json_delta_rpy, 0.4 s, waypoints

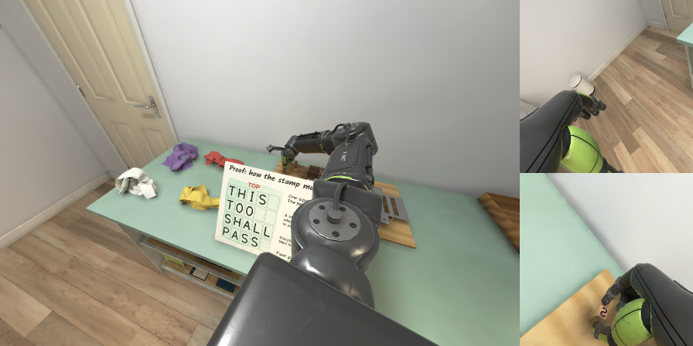R 313 -774 40, -1 0 -100, 50 -87 -1, 13, tips 15 27 124, 16 67 125, 6 43 74, -10 40 66, -21 39 60. L 525 267 374, 0 0 -100, -100 0 0, 96, tips 15 12 123, 21 -106 124, 4 -106 125, -13 -107 122, -28 -104 102. Base. Head -60 40. Camera 64 -76 616, 38 -66 -65, -87 -50 0

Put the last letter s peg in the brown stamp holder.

{"right": {"position": {"x": 0.0, "y": 0.0, "z": 0.1}, "grip": 0.05, "thumb": {"thumb_x": 0.1, "thumb_y": 5.7, "thumb_z": 0.0}, "index": {"index_x": 0.1, "index_y": -8.4, "index_z": 0.1}, "middle": {"middle_x": 0.0, "middle_y": 0.1, "middle_z": -0.8}, "ring": {"ring_x": 0.0, "ring_y": 0.1, "ring_z": -0.2}, "little": {"little_x": 0.4, "little_y": 0.1, "little_z": -0.8}}, "left": {"position": {"x": 0.0, "y": -0.1, "z": 0.0}}, "base": {"forward": 0.1, "left": 0.0, "turn_left": 0.0}, "head": {"pan": 0.1, "tilt": -0.1}}
